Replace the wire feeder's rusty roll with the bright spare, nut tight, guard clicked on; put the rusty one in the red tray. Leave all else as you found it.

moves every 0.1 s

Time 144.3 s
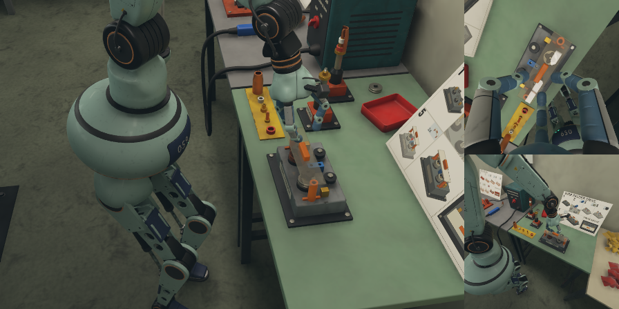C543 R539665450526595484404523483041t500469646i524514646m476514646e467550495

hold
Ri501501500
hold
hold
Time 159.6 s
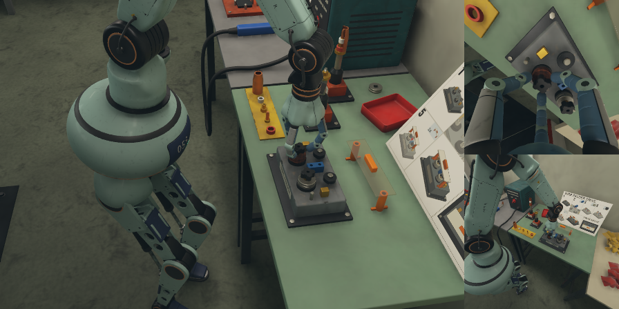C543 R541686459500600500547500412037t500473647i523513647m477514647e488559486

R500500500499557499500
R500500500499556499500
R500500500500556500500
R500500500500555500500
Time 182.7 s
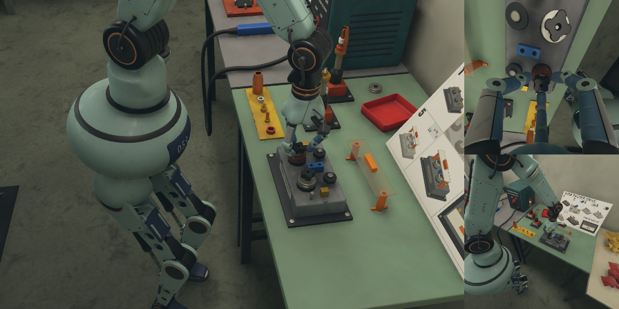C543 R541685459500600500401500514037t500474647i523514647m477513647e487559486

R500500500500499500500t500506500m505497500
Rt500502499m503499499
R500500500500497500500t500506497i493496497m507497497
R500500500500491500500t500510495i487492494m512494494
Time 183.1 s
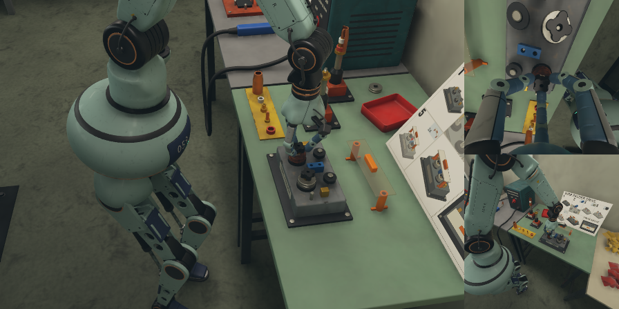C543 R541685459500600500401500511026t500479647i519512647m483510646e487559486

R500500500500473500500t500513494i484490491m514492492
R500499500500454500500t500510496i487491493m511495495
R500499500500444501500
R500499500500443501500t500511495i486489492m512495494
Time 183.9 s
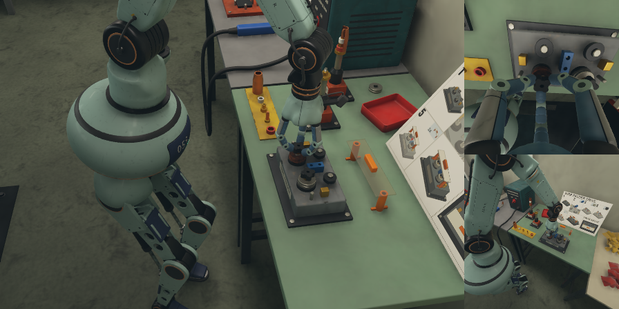C543 R541685459500600499481499402022t500482646i518512646m485508645e487559486

R500499500500443501500
R501498500500443501500
R501498501501442501500
R501498501501442500500
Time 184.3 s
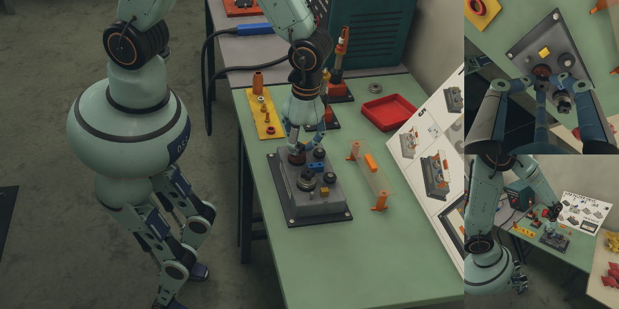C543 R541685459500600500554500416022t500482646i518512646m485508645e488559486

R501498501500443500500
R501498501500442500500i485486490m516496493
R501498501500442500500
R500498501500443500500
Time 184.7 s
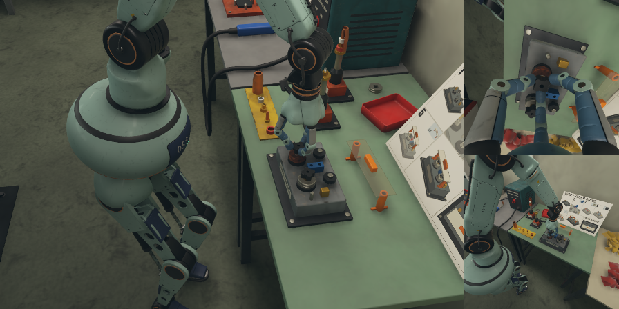C543 R541685459500600500600500499022t500481646i518511646m485507645e487559486

R500498501500443501500i485486490m516497492
R500498502500442501500
R500498502500443500500
R500498501500442500500
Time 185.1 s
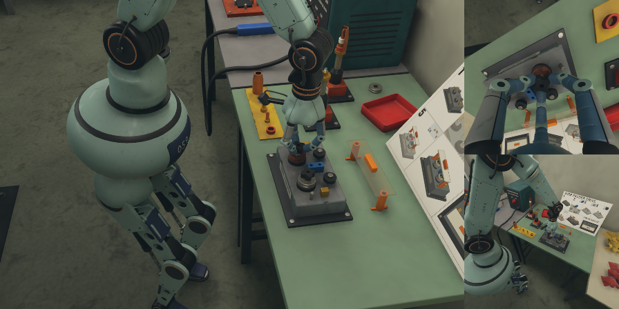C543 R541685459500600500565500576022t500481646i519510646m486508644e487559486

R499499501500442501500m514498494
R499500501500442501500
R499499501500444500500
R499499501500443500500
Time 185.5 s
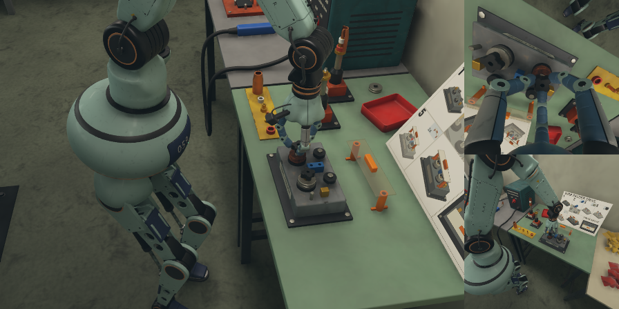C543 R541684459500600500483500599022t500481646i520510646m487509644e487558487

R499499501500443501500i482488490m511497495
R499498501500447501500
R499499500500466501500
hold
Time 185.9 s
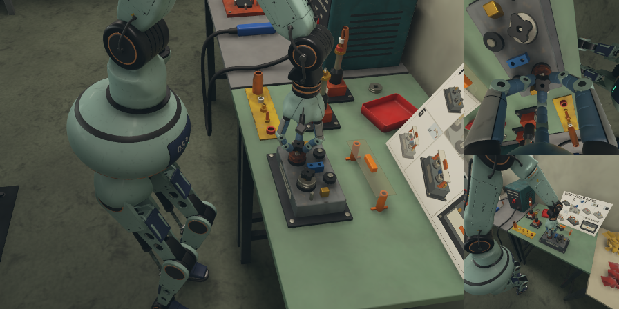C543 R541684460500600499422500563022t500481646i520510646m487509644e487558487

hold
hold
R499490501500501499500
R499480502500504497500
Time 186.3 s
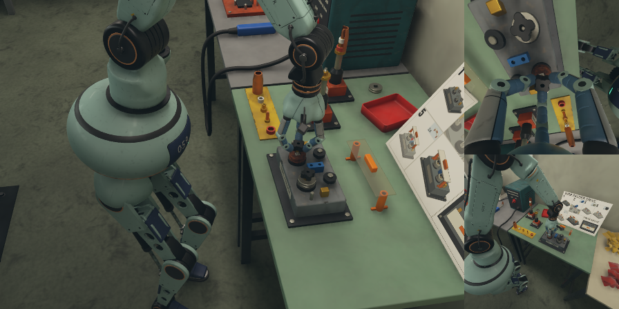C543 R541682460500600500421500562022t500481646i520510646m487509644e486558487

R499478506498513493500t501510496i484490491m508498496
R500483512497523489500t501507497i486492493m505499498
R503490520499534487500t501507497
R504498526503541489500t501509496i483489490m507498497
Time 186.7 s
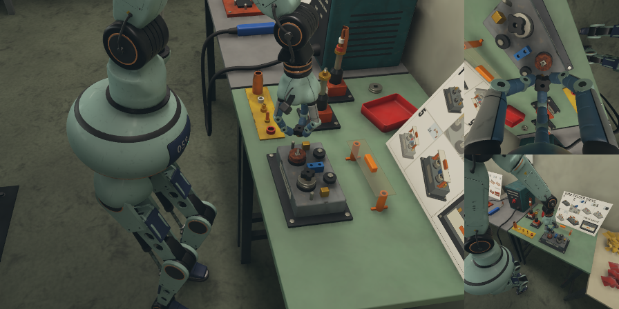C543 R541675463512599495441511580022t500481646i520511647m486509645e475552493

R504507528507546493500t501510495i481488489m510496495
R504514529509548496500t501512495i480487488m512495494
R503520527510550500500t501512495i481487489
R502524524510550502500t501511495m512496495
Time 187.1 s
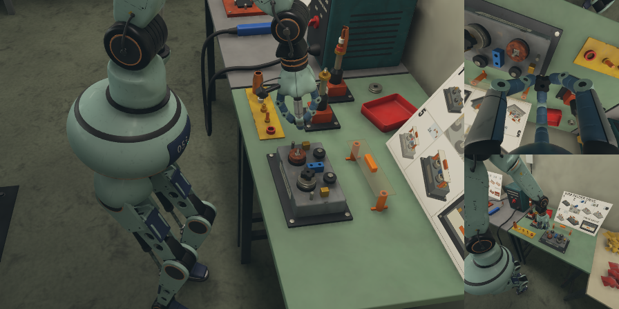C543 R543680477516599494518503598022t500482646i519511646m486508645e478553496

R501528520509550504500t501511495
R500530517508550506500
R500528515506545506500
R500526513505539505500
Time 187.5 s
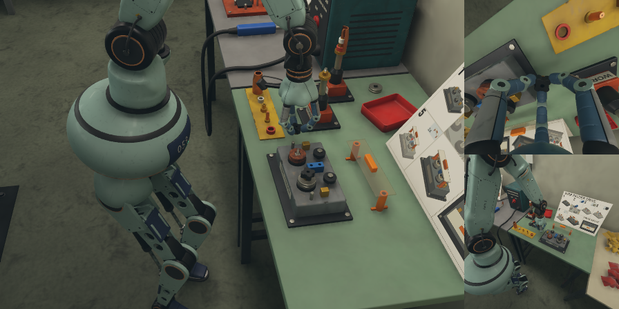C543 R542693485504600498579498561022t500482646i519511646m486508645e491559495

R500525508503527504500
R499524505501515502500
R500518502
R500511500501501500500t501507497i486491493m505500498
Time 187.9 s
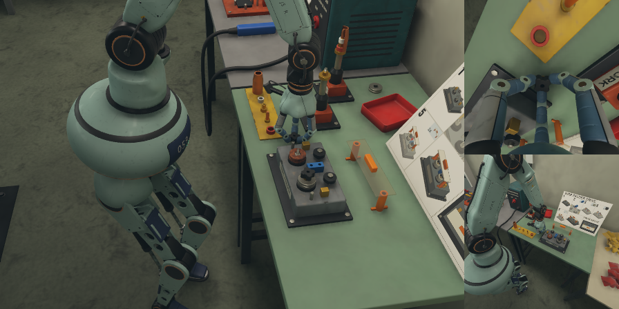C543 R542702488500600499593500538022t500482646i519511646m486508645e499565494

Rt501507497
R500501500t501507497i486490492
Rt501509497i482488490m508498497
Rt501508496i483488490m507499497
Rt501507497i486491493m506499498
Rt500502499i495497498m502500499
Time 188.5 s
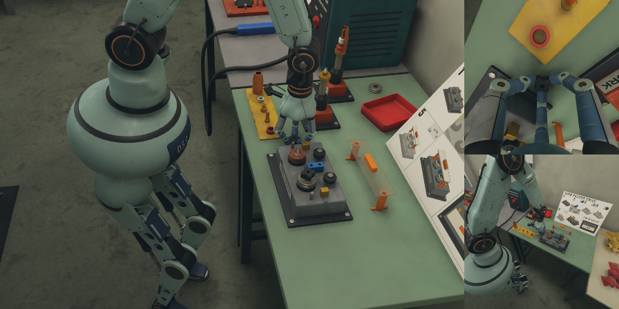C543 R542704488500600500593500537022t500481646i519511646m486509645e500565494

R500500500t500499500i501501500m499501500
R500499500499499500500t500497500i503502500m497502500
R500498500t500495500i504502500m496503500
R500490500500500500500t500486500i511505500m487507501
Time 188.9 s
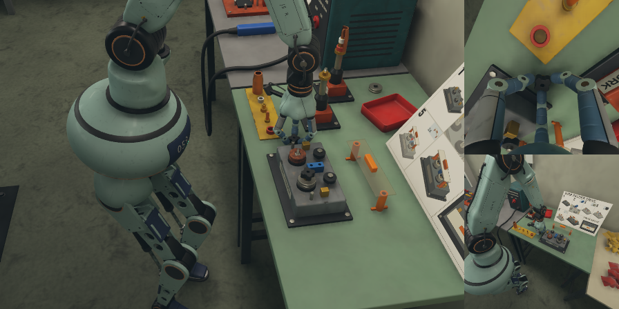C543 R542703488500600500592500538030t500477646i522514646m482511645e500565494

R500480499500502499500t500488500i508504500m489506501
R498471495499509494500t500492500i505502500
R497465491499516489500
R496466483499521488500
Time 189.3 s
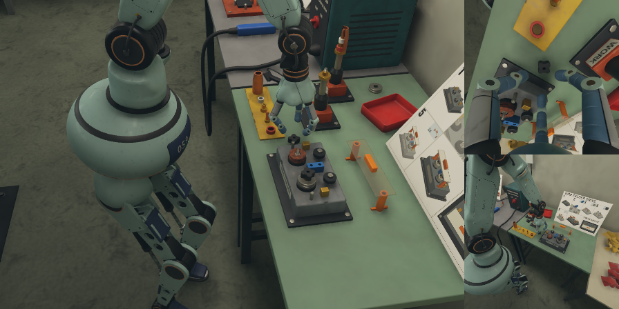C543 R542690485511599498597490522050t500467646i529517646m472516646e488557495

R496470475500524490500
R498477469501525493500
R499484465502524498500
R499492463503524503500
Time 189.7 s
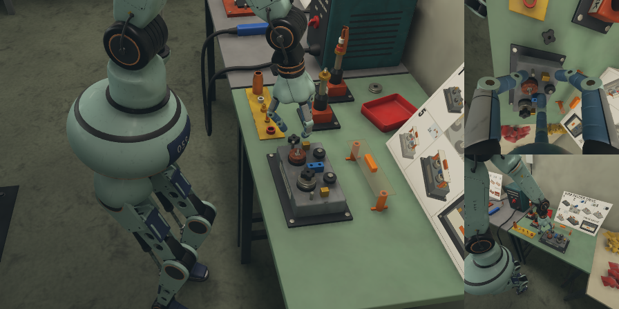C543 R541681471517598495597482484050t500467646i529516646m472516646e477553494

R499498465504523507500
R500506472505518510500
R501514482505512511500
R501520490503507508500
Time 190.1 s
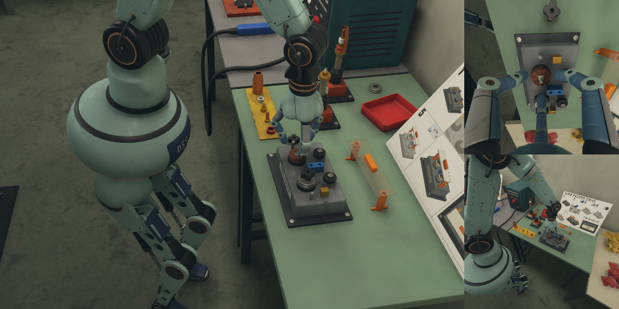C543 R541685460502600500592498460050t500467646i529516646m472516646e485557488

R501521496501503503500
R500516499500501501500
R499511500
R500505500
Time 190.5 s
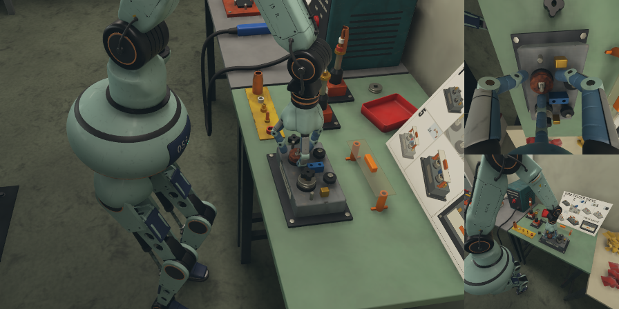C543 R541691459500600500591500458050t500467646i529516646m472516646e491561484

hold
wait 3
Rt500510500i491495500m503498500
hold
Rt500504500i496498500
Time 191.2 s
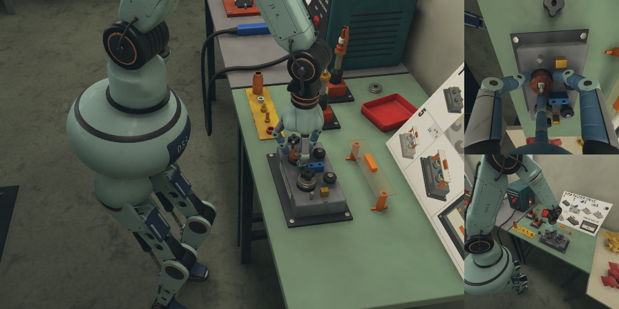C543 R541691459500600500591500459040t500474646i524513647m474515646e491561484

Ri497498500m503498500
Ri500500499m503498501
hold
Rt500502500i497498499m502499500
Rt500506498i491495497m507496497
Rt500508497i488494496m509495495
Rt500509497i488493495m511494495
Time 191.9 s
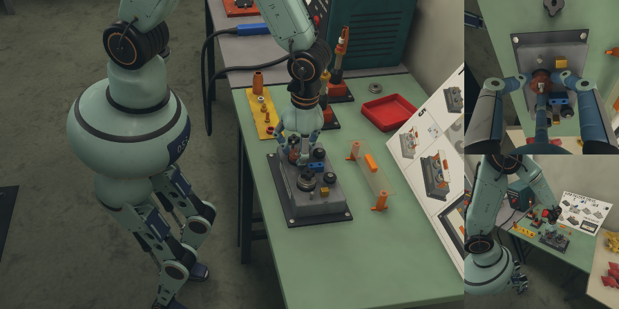C543 R541691459500600500591500459036t500474646i522512646m477513647e491561484

R500496500t500508497
R500488500
R500480501500500499500
R501474502m510495496
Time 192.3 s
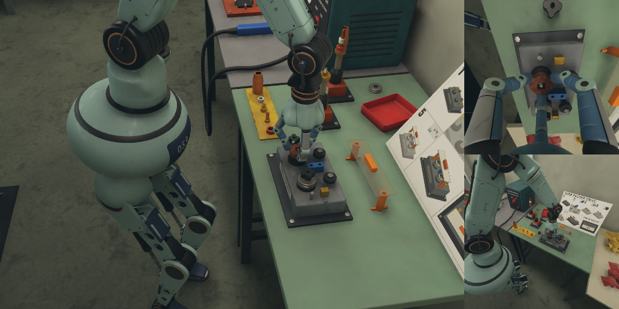C543 R541686460500600500591500459035t500475646i521512646m477513646e488559486

R507474506498502495500t500509497i487493494m512494495
R515479513497504490500t500510496i485492493m513493494
R524485522497505486500t500511495i484491492m515492493
R534488529497507484500t500511496i484491493
